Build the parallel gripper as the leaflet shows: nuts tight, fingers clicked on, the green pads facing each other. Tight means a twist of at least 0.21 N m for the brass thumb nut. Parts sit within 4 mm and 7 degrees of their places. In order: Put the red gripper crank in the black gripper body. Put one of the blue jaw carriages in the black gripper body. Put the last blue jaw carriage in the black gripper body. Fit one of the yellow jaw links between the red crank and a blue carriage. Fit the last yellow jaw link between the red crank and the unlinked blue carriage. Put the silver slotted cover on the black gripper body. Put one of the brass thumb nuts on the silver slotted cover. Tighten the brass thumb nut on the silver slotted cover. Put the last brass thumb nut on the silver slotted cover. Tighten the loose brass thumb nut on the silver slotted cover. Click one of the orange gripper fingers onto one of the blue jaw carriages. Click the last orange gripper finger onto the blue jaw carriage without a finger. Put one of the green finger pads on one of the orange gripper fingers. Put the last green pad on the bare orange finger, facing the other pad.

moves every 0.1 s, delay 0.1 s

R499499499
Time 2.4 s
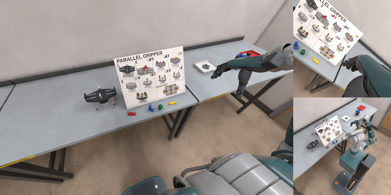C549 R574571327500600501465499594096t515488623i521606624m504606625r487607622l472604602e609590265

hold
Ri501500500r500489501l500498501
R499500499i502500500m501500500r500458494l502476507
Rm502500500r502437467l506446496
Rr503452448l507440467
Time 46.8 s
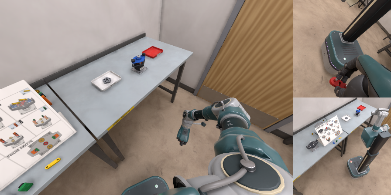C549 R567711322500600500465500406013t515532624i524560626m506560625r490543556l478542551e579593307

R499476499e498479500
R499475499e498478500
R500475499e499478500
R500475499e499478500
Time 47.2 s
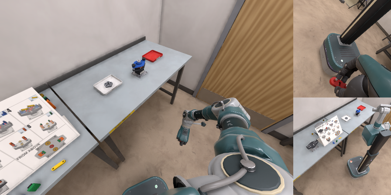C549 R567711322500600500465500406013t515532624i524560626m506560625r490543556l478542551e579591307

R500476499e499479500
R499476499e499479500
R499476499e499479500
R499476499e498480500
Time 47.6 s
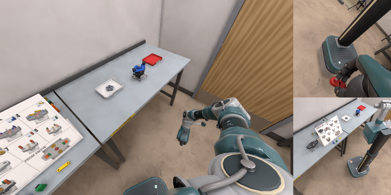C549 R567711322500600500465500406013t515532624i524560626m506560625r490543556l478542551e579592307

R500476499e498479500
R500475499e499478500
R500475499e499478500
R499475499e499478500
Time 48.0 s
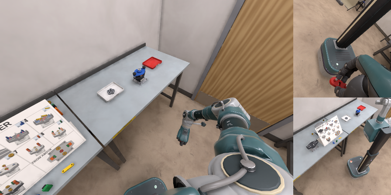C549 R567711322500600500465500406013t515532624i524560626m506560625r490543556l478542551e579593307

R499476499e498479500
R499479499e496482500
R500483499e494486499
R500488499e495491500
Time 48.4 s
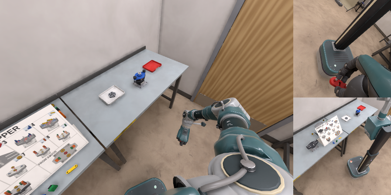C549 R567711322500600501465501406013t515532624i524560626m506560625r490543556l478542551e579592307

R499493498e498496500
hold
R500498499
hold
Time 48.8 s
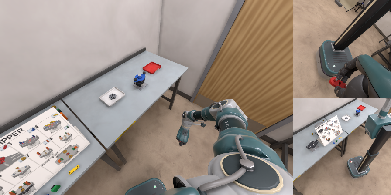C549 R567712322500600500465500406013t515532624i524560626m506560625r490543556l478542551e578594307

hold
R498498499
R492493497500497500500
R485486496500495500500
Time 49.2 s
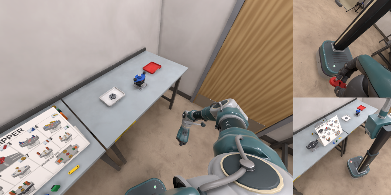C549 R567712322500600501465500406013t515532624i524560626m506560625r490543556l478542551e578594307

R477478494500492500500
R471473494500490500500
R466469493499488500500
R463467492499487500500
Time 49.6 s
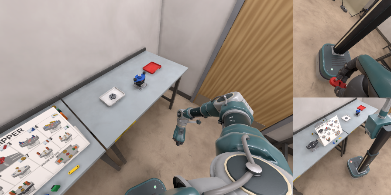C549 R559705321500600501475501403013t515532624i524560626m506560625r490543556l478542551e580587310

R462466492500487500500
R463466491500487500500
R463466491500487500500
R463467491499486500500t501515495i499491497
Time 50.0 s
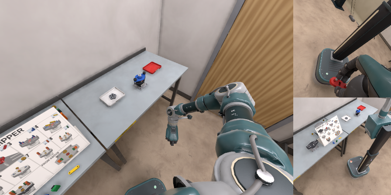C549 R542690318500600500496500400013t515532624i524560626m506560625r490543556l478542551e579579315

R462467491499486500500
R462467492500487500500
R462466492500487500500e479485514
R462466491500487500500e477485514
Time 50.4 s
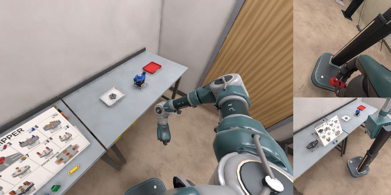C549 R527677315500600500515500401013t514532624i524559626m506561625r490543556l478542551e573573320

R462467491500487500500e474486514
R463468491500487500500
R463467491500486500500
R463467491500486500500
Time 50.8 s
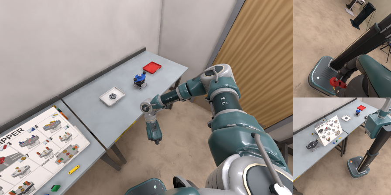C549 R513665312500600500531500405013t514532624i524559626m506561625r490543556l478542551e563567325

R463467491500487500500
R463468491499487500500
R464469492500487500500
R465470492500488500500
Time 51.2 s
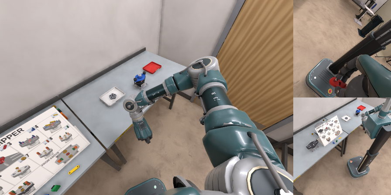C549 R496650309500600500551500414013t514532624i524559626m506561625r490543556l478542551e550562330

R468472493500489499500
R472475493500490499500
R475479494500491500500
R479482494500493500500
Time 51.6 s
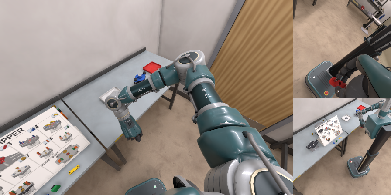C549 R484639307500600500563500422013t514532624i524559626m506561625r490543556l478542551e537557331

R482484496500494500500
R486488496500495500500
R492493497t503515496
R497497498
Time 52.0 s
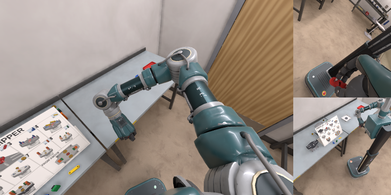C549 R477633306500600500569499428013t514532624i524559626m506561625r490543556l478542551e530554331

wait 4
R499500498
hold
R499500498
R499500498
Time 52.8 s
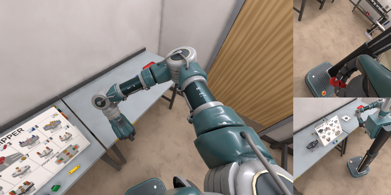C549 R477633306500600500569500428013t515532624i524559626m506561625r490543556l478542551e529554331

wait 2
B501501503
B502505510
B505512521
B508519533
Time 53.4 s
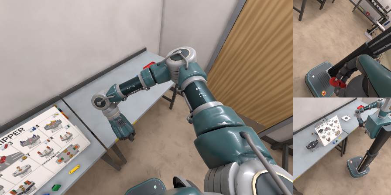C549 R476633306500600500569500428013t515532624i524559626m506561625r490543556l478542551e528554331

B510525545
B512530556
B513535564
B515539571
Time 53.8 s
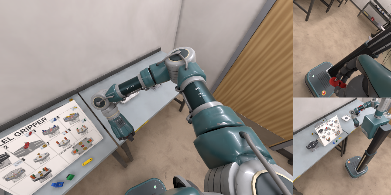C549 R476633306500600499569499428013t515532624i524559626m506561625r490543556l478542551e527554331

B515542576
B516545581
B516546583
B517547584
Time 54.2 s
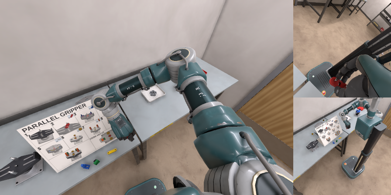C549 R476633305500600499569499428013t515532624i524559626m506560625r490543556l478542551e522554331

B516546583
B516544581
B515542577
B514538571
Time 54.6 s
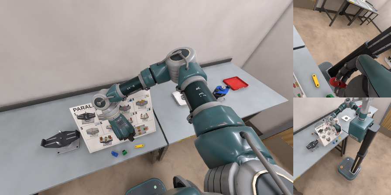C549 R477633305500600499569499428013t515532624i524559626m506560625r490543556l478542551e523554331

B513534562
B511529553
B510524544
B507518533
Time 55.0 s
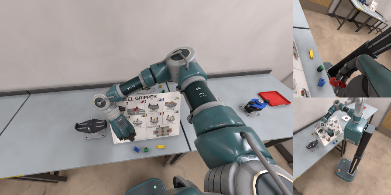C549 R477633305500600500569499428013t515532624i524559626m506560625r490543556l478542551e529554331

B505511521
B503505510
B505501506
B512499510
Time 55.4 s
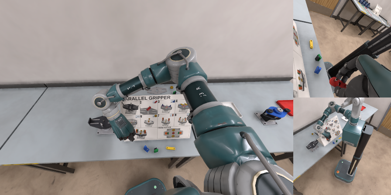C549 R477633306501600500569499428013t515532624i524559626m506560625r490543556l478542551e530554331

B523499519
B533500528
B540501535
B546501539
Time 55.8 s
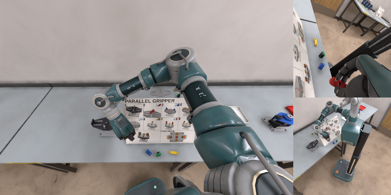C549 R476633306500600500569500428013t515532624i524559626m506560625r490543556l478542551e528555332

B549501542
B550501542
B547501542
B544501538
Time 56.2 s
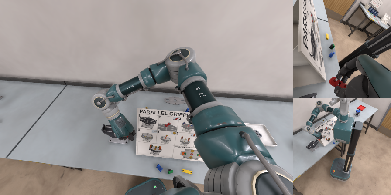C549 R476633306500600499569499428013t515532624i524559626m506560625r490543556l478542551e526554334

B538501534
B531500527
B522500520
B512500510
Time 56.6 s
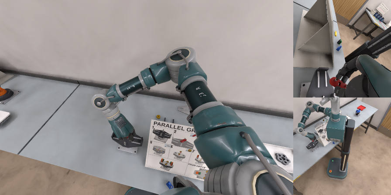C549 R477633305500600499569499428013t515532624i524559626m506560625r490543556l478542551e529554330

hold
hold
hold
hold
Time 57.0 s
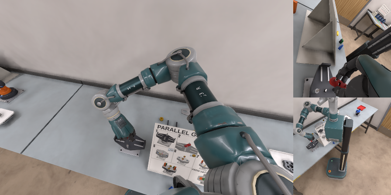C549 R477633305500600500569500428013t515532624i524559626m506560625r490543556l478542551e529554331

hold
hold
hold
hold
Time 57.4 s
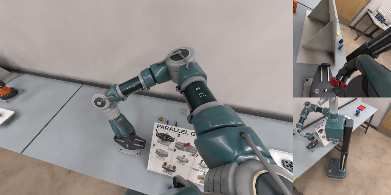C549 R477633306500600500569499428013t515532624i524559626m506560625r490543556l478542551e529554331

R498511499500501500500
R496522500
R497530499500501500500
R498529498
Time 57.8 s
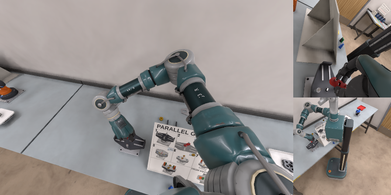C549 R476637306500600499569499427013t515532624i524559626m506560625r490543556l478542551e527557331

R500525498
R499519499
R500511499
hold
